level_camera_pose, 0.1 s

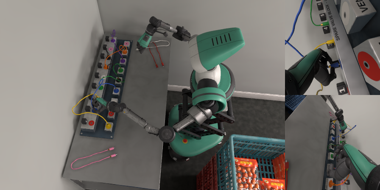R -21 1219 1106, -22 97 13, -49 0 -87, 12, tips 17 28 107, 17 66 108, 6 44 74, -10 40 66, -21 39 59. L -360 1324 697, -84 45 -30, 38 9 -92, 2, tips 16 -34 106, 18 -57 108, 6 -45 63, -10 -43 56, -22 -42 51. Base. Camera 1412, -2 86 52, 100 2 0
R495805527478597513451500413012t500500500i500500500m500500500r500500500l500500500 L410831424416545470538509408002t500500500i500500500m500500500r500500500l500500500 B500500500

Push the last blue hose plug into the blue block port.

R495805527478597513451500413011m500499500r500500499 L411833424416545471538511408000t505474482i505524481
